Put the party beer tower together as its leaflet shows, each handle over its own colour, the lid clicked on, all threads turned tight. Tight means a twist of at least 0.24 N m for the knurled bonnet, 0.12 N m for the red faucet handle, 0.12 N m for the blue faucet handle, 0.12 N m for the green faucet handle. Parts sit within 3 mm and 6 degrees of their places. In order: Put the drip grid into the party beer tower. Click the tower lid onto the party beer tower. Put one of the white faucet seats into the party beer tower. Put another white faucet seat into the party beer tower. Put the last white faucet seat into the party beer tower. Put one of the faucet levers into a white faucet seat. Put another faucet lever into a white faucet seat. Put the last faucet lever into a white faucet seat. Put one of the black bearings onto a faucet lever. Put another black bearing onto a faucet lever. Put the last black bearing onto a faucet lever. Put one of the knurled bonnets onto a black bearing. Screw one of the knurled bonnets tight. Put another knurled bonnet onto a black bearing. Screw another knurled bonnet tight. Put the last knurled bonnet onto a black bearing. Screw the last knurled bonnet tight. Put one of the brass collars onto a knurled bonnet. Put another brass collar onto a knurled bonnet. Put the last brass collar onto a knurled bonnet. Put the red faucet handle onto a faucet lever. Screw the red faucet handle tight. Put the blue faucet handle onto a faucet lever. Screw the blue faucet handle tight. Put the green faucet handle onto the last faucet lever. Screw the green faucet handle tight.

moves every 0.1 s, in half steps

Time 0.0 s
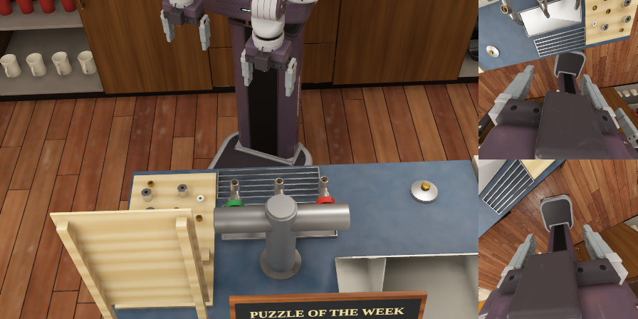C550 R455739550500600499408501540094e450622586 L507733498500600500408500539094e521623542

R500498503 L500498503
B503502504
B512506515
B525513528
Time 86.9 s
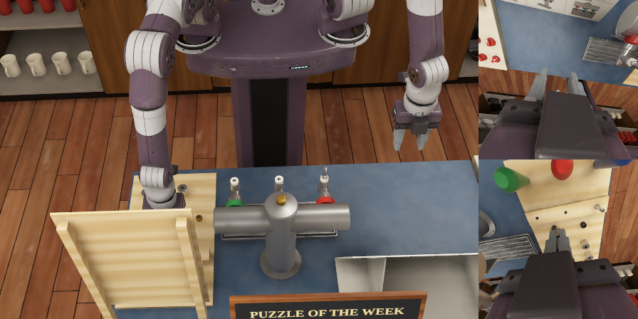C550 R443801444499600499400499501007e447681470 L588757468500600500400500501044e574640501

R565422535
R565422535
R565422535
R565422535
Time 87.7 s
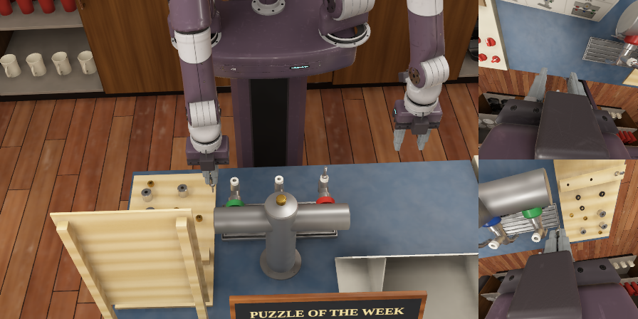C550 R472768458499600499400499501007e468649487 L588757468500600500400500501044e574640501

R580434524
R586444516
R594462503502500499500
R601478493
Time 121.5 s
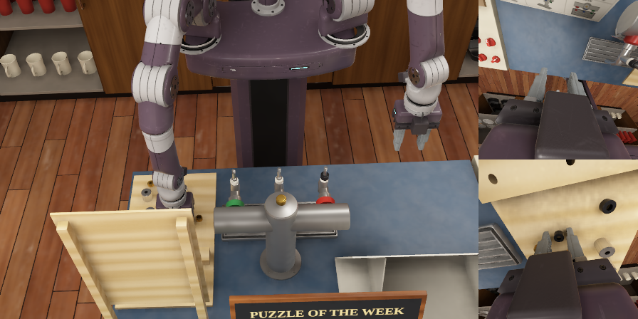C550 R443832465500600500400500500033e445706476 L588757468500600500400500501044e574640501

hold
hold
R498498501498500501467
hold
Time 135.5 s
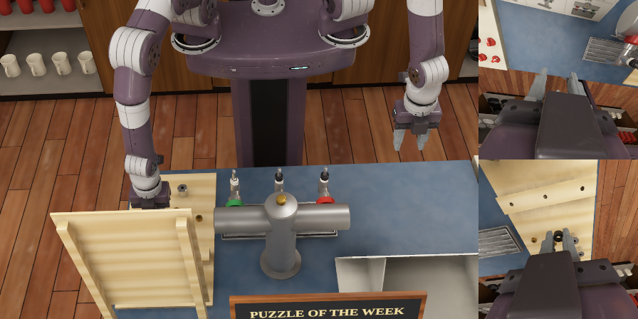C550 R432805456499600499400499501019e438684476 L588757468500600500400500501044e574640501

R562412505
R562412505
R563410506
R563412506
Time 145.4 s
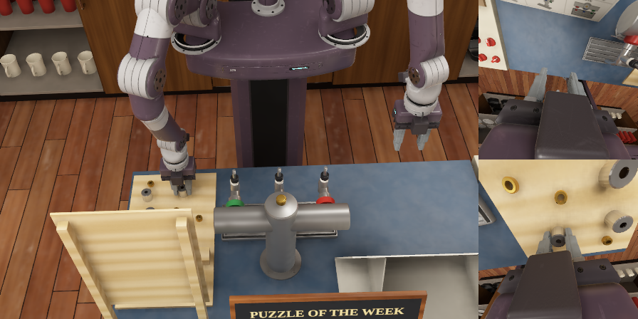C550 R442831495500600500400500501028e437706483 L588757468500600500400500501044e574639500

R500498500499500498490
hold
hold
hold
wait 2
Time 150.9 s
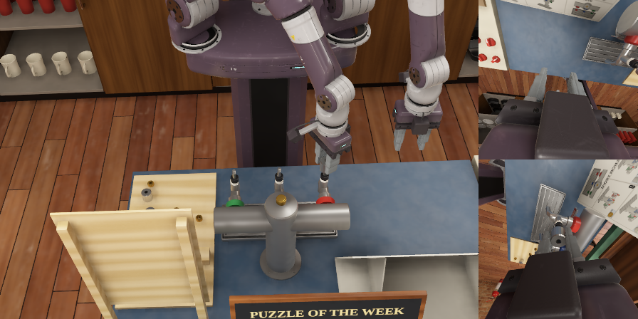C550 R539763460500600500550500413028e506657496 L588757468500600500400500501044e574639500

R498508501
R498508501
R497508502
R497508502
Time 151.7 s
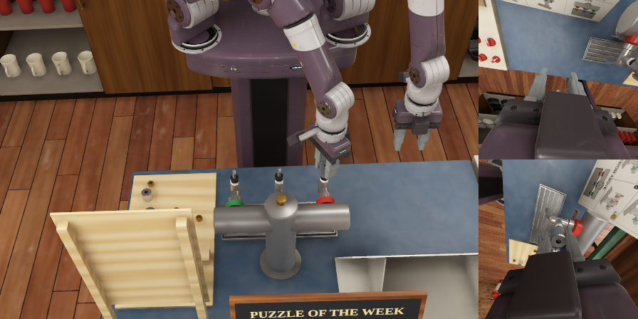C550 R540768460500600500550500413028e507660495 L588757468500600500400500501044e574639500

R498508501
R497508502
R497510502
R497510502
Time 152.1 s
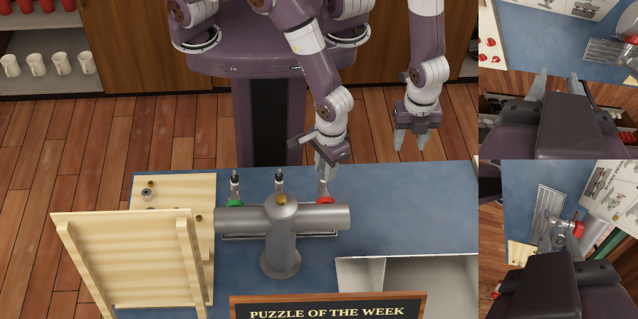C550 R540770460500600500550500413028e508661494 L588757468500600500400500501044e574639500

R498508501
R498508501
R500508503
R498508504
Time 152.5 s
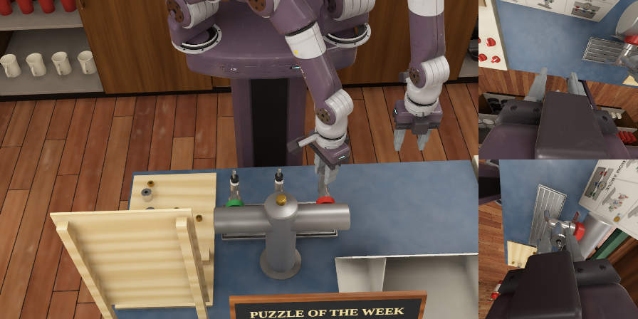C550 R540773460500600500550500413028e508663494 L588757468500600500400500501044e574639500

R497508502
R497508502
R498498501
hold
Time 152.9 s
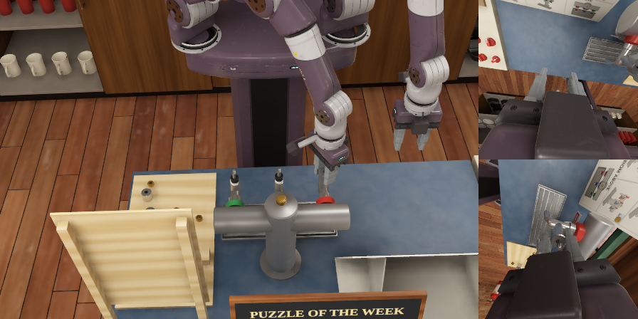C550 R539773460500600500550500413028e509664494 L588757468500600500400500501044e574639500

hold
hold
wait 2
R498498501500548500500
R498498501500596500500
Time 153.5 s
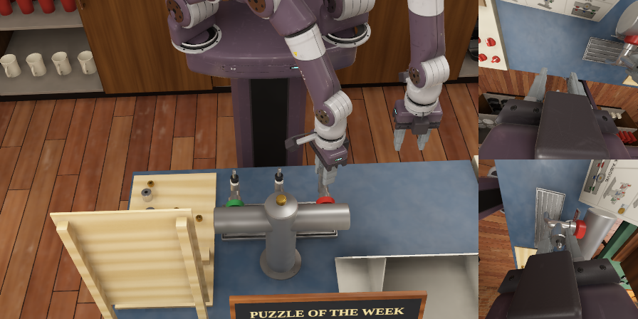C550 R539773460500600500527500404028e508664494 L588757468500600500400500501044e574639500

R498498501498612501500
R498498501498612501500
R498498501498612501500
R498498501497612500500
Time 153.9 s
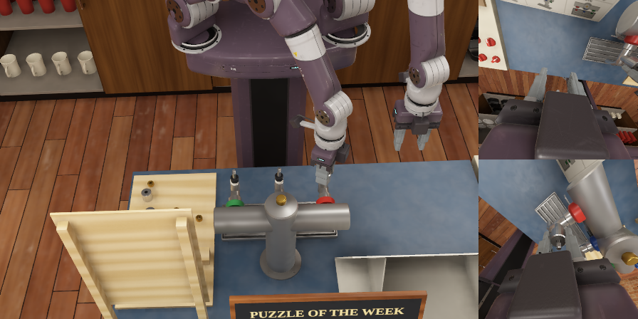C550 R539774460500600500445500416028e508664493 L588757468500600500400500501044e574639500

R498498501497612500500
R497498500498612501500
R496498501498612501500
R496498501497612502500
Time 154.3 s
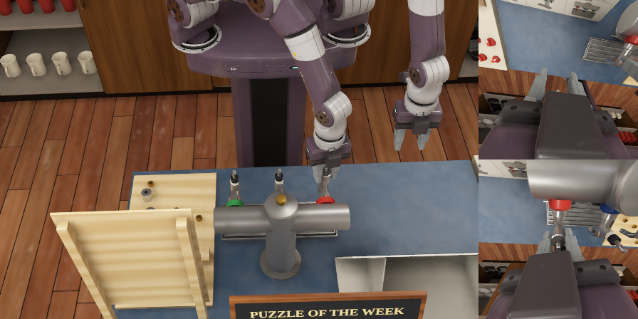C550 R539774460501600501401501486028e508664493 L588757468500600500400500501044e574639500

R497498502497614502500
R497498502497612502500
R497498502498612501500
R497498502498612501500
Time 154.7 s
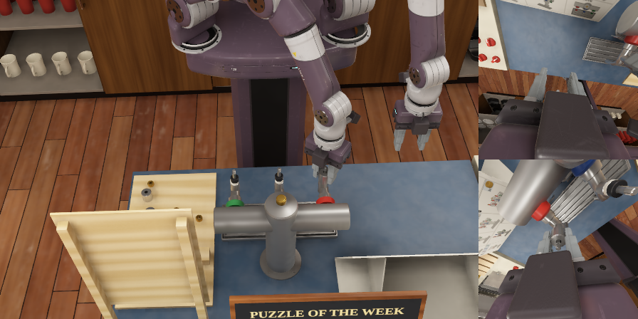C550 R539774460501600500425501566028e508664494 L588757468500600500400500501044e574639500

R497498502498612501500
R497498502500612503500
R497498502500614503500
R497498502500614503500
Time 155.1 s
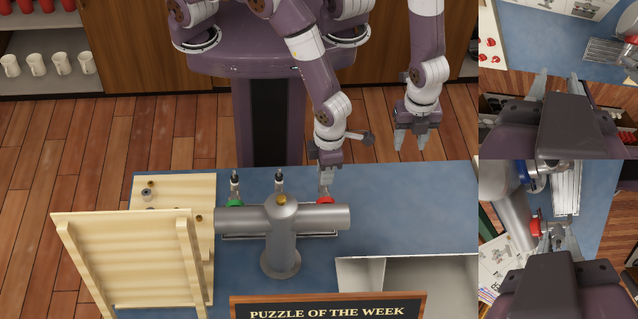C550 R539774460501600500500500600028e508664494 L588757468500600500400500501044e574639500

R498498504500612503500
R498498504500604503500
R498498504498566501500
R498498504498526501511
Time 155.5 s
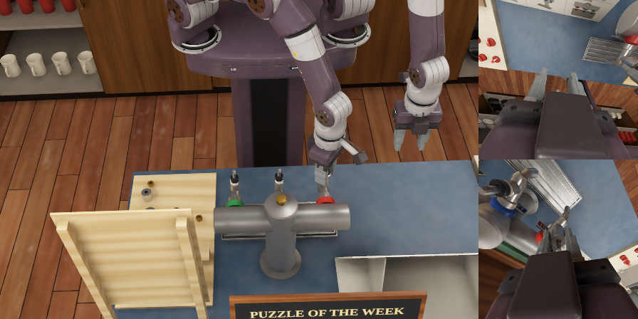C550 R539774460500600500558500582030e508664494 L588757468500600500400500501044e574639500

hold
hold
hold
R497498500500492500500
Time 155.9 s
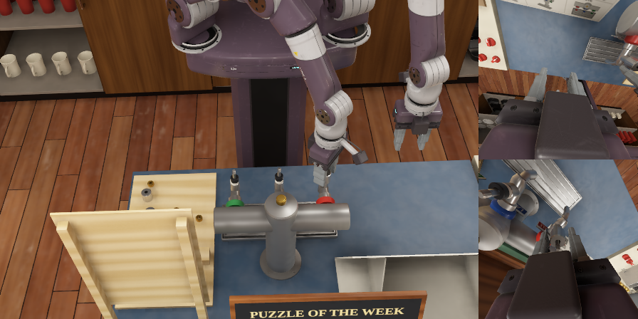C550 R539774460500600500558500582039e508664494 L588757468500600500400500501044e574639500

R497498500500450500500
R497498502502406499500
R498498504502386499500
R498498501502384499500
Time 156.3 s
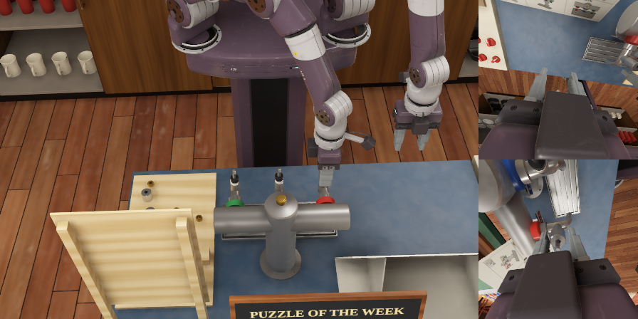C550 R539774460500600500493500600039e508664494 L588757468500600500400500501044e574639500

R498498501502384499500
R498498501500384500500
R497498502500384500500
R497500502502384499500
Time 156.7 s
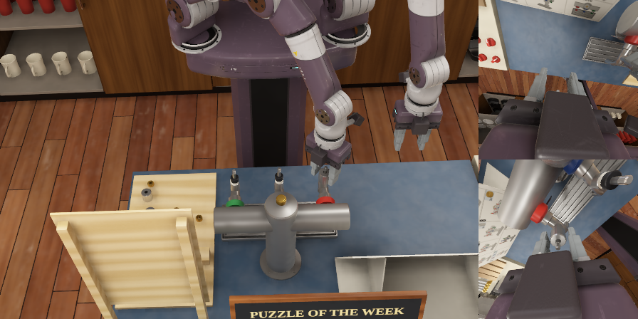C550 R539774460500600500418500557039e508664494 L588757468500600500400500501044e574639500

R498500501502384499500
R498498501500384500500
R497498502501384502500
R497498502503384500500
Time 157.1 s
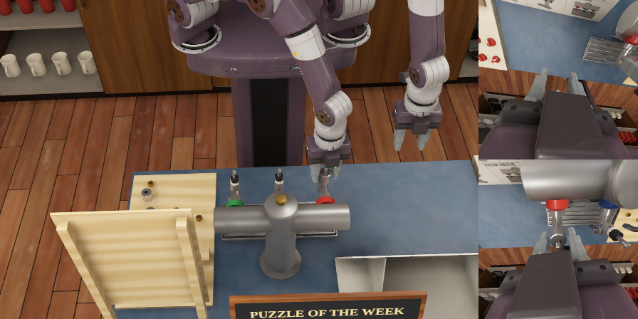C550 R539774460500600500404500474039e508664494 L588757468500600500400500501044e574639500

R498498501502384499500
R498498501500384500500
R500498503500384500500
R500498503502384499500
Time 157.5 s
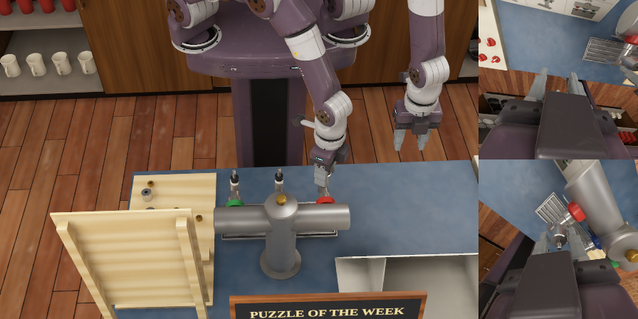C550 R540774460500600500459500409039e508664494 L588757468500600500400500501044e574639500

R497498502502384499500
R497498502500384500500
R498498501500382500500
R498498501500382500500
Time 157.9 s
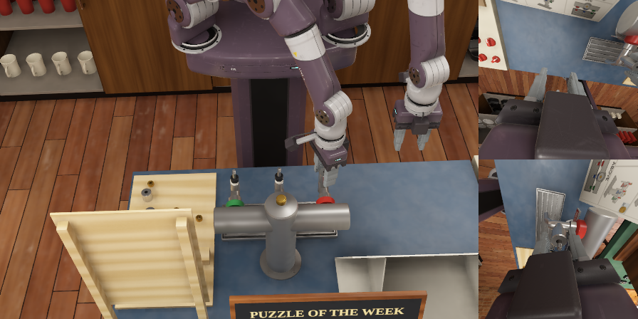C550 R539774460500600500546500411039e508664494 L588757468500600500400500501044e574639500

R498498501500384500500
R498498501500386500500
R498498501502384499500
R497498502502382499500
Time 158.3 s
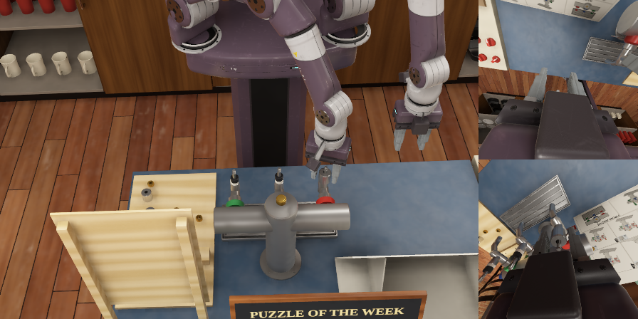C550 R539774460500600500598500479039e508664494 L588757468500600500400500501044e574639500

R497498502500384500500
R498498501500392500500
R498498501500432500500
R498498501500476500461
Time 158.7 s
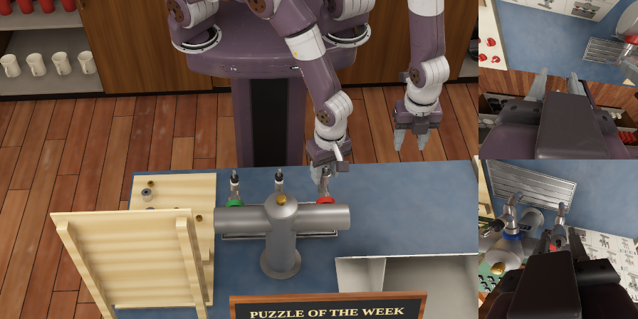C550 R539774460499600500591501541037e508664494 L588757468500600500400500501044e574639500

hold
hold
hold
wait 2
R498498501499548498500
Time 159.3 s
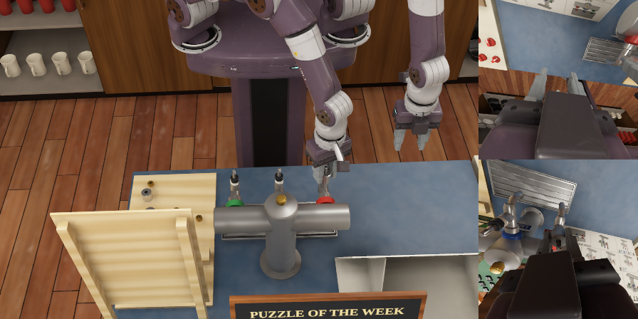C550 R539774460500600500593501537028e508664494 L588757468500600500400500501044e574639500

R498498501499598498500
R498498501499614498500
R498498501498616501500
R498498501498616501500
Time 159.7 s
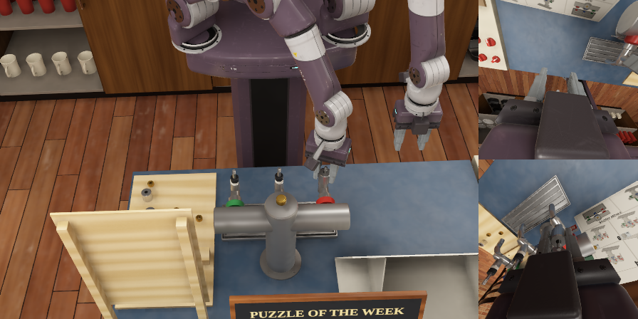C550 R539774460500600500588500453028e508664494 L588757468500600500400500501044e574639500

R498498501497616500500
R498498501498616501500
R498498501498616501500
R498498501498616501500
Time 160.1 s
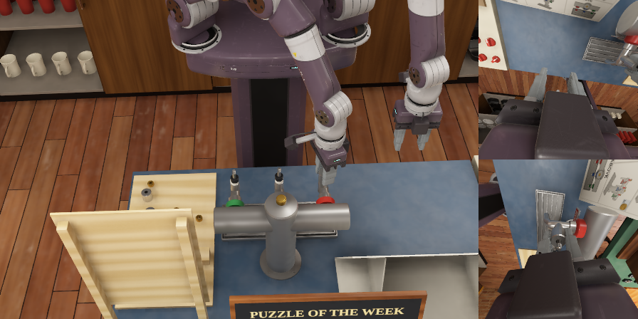C550 R540774460500600500520500402028e508664494 L588757468500600500400500501044e574639500

R498498501498616501500
R497498500498616501500
R496498501498616501500
R496498501498616501500
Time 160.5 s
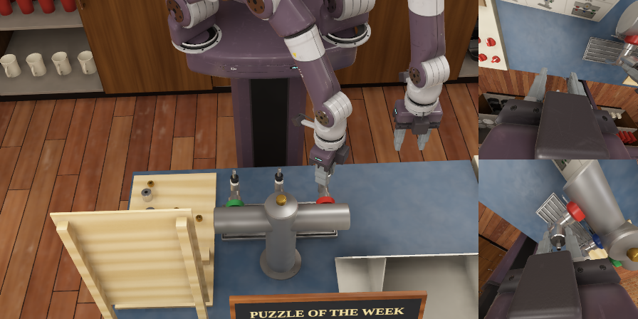C550 R540774460501600500437501422028e508664494 L588757468500600500400500501044e574639500

R496498501498618501500
R497498502497616502500
R497498502497616502500
R497498502498616501500
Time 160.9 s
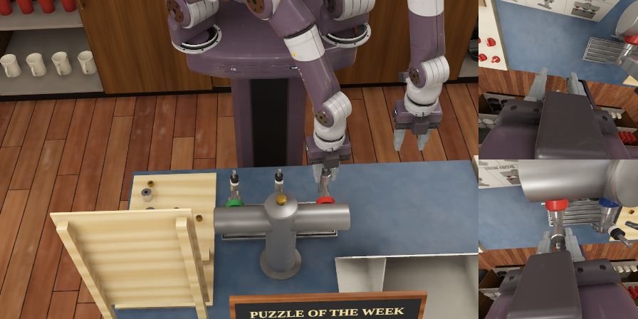C550 R539774460501600500400501499028e508664494 L588757468500600500400500501044e574639500

R497498502498616501500
R497498502498616501500
R497498502500618503500
R497498502500616503500
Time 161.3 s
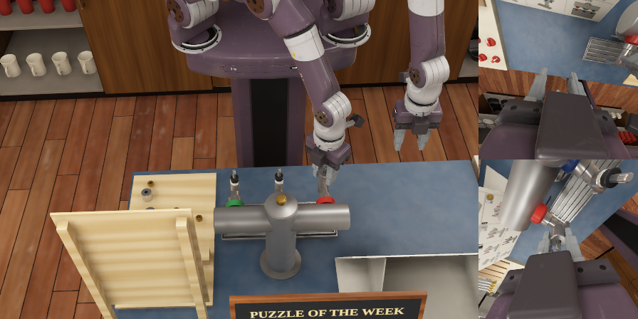C550 R539774460501600500436501577028e508664494 L588757468500600500400500501044e574639500

R497498502500616503500
R497498502500616503500
R497498502500616503500
R497498502498616501500
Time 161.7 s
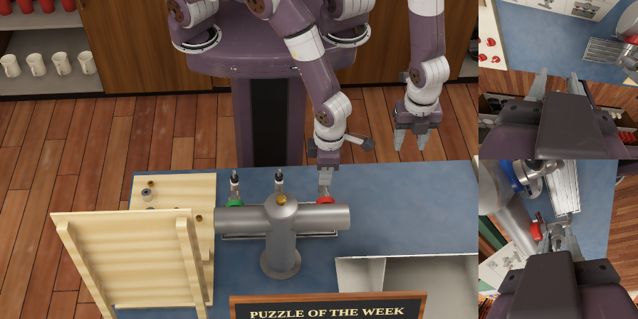C550 R539774460500600500518500598028e508664494 L588757468500600500400500501044e574639500

R497498502498610501500
R497498502498570501500
R497498502498526501511
hold
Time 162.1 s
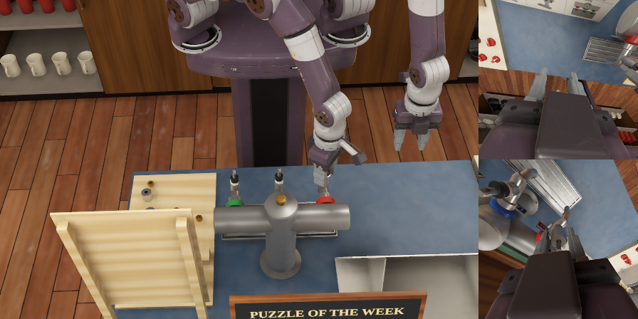C550 R539774460500600500557500582039e508664494 L588757468500600500400500501044e574639500

hold
hold
R498498501500492500500
R498498501500450500500
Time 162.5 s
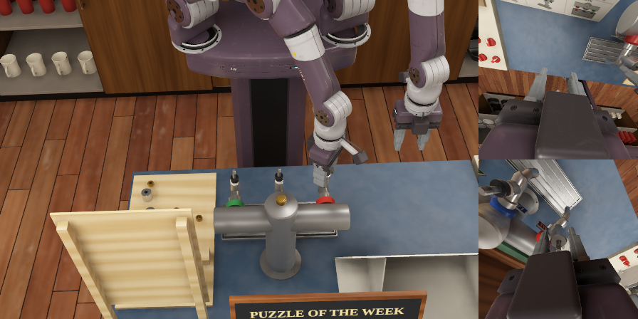C550 R539774460500600500551500586039e508664494 L588757468500600500400500501044e574639500

R498498501500406500500
R498498501502388499500
R498498501502384499500
R498500501500384500500
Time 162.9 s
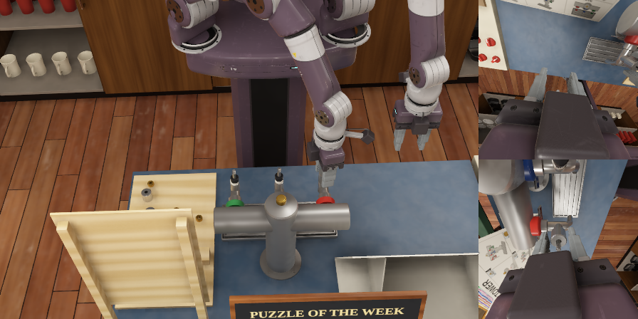C550 R539774460500600500470500595039e508664494 L588757468500600500400500501044e574639500

R498500504500384500500
R498498504503384500500
R498498501503384500500e505496494 Le498500501
R497498500502384499500
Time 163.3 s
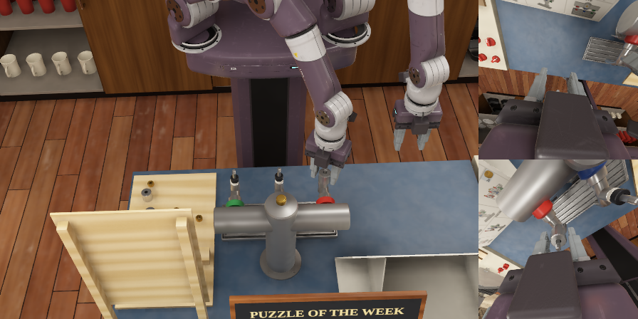C550 R539774460500600500407500537039e509664494 L588757468500600500400500501044e574640501

R498498501500384500500
R497498502500384500500
R497498502502384499500
R498498501502384499500
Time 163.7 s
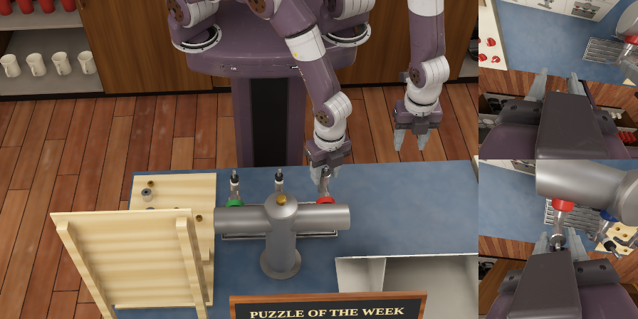C550 R539774460500600500412500452039e508664493 L588757468500600500400500501044e574640501

R498498501500384500500
R500498503500384500500
R500498503500382500500
R498498501500382500500
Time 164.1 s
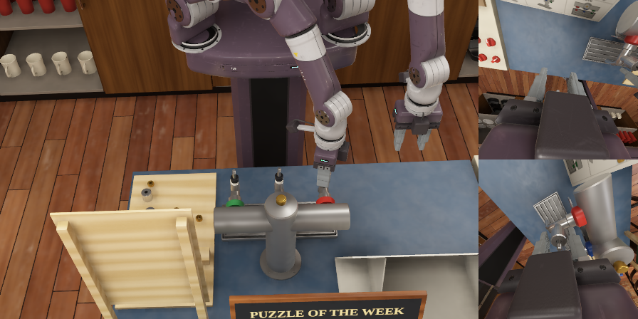C550 R540774460500600500482500402039e509664494 L588757468500600500400500501044e574640501

R497498502503384500500
R497498502503384500500
R498498501500384500500
R498498501499384498500
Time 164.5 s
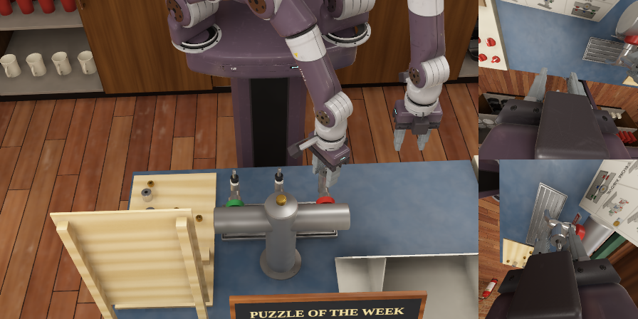C550 R540774460500600500565500424039e509664493 L588757468500600500400500501044e574640501

R497498502502384499500
R497498502502384499500
R498498501500384500500
R498500501500384500500
